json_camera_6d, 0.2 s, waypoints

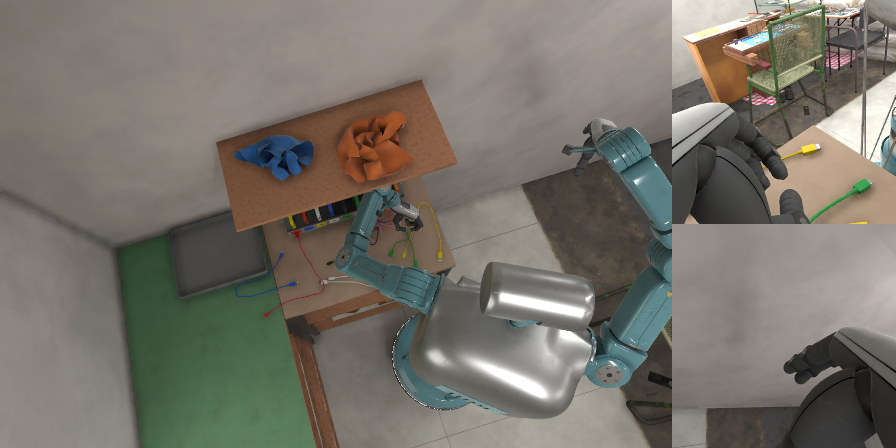R 600 -177 1066, 9 33 94, 39 -88 27, 96, tips 15 -12 123, 21 106 124, 4 106 125. L 263 27 1608, 8 76 65, -99 2 10, 5, tips 18 -32 107, 18 -61 108, 6 -43 75. Base. Camera 1653, -9 -33 -94
{"right": {"position": [0.600, -0.177, 1.066], "rotation": [-0.918, -0.337, 0.209, 0.385, -0.882, 0.272], "gripper": 0.096, "thumb": [0.015, -0.012, 0.123], "index": [0.021, 0.106, 0.124], "middle": [0.004, 0.106, 0.125]}, "left": {"position": [0.263, 0.027, 1.608], "rotation": [-0.066, 0.653, -0.754, -0.995, 0.017, 0.102], "gripper": 0.005, "thumb": [0.018, -0.032, 0.107], "index": [0.018, -0.061, 0.108], "middle": [0.006, -0.043, 0.075]}, "base": [0.000, 0.000, 0.000]}

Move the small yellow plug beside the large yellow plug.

{"right": {"position": [0.599, -0.177, 1.066], "rotation": [-0.918, -0.337, 0.207, 0.385, -0.882, 0.273], "gripper": 0.096, "thumb": [0.015, -0.012, 0.123], "index": [0.021, 0.106, 0.124], "middle": [0.004, 0.106, 0.125]}, "left": {"position": [0.271, 0.051, 1.631], "rotation": [-0.202, 0.646, -0.737, -0.979, -0.136, 0.149], "gripper": 0.005, "thumb": [0.017, -0.032, 0.106], "index": [0.018, -0.062, 0.108], "middle": [0.006, -0.043, 0.075]}, "base": [0.000, 0.000, 0.000]}
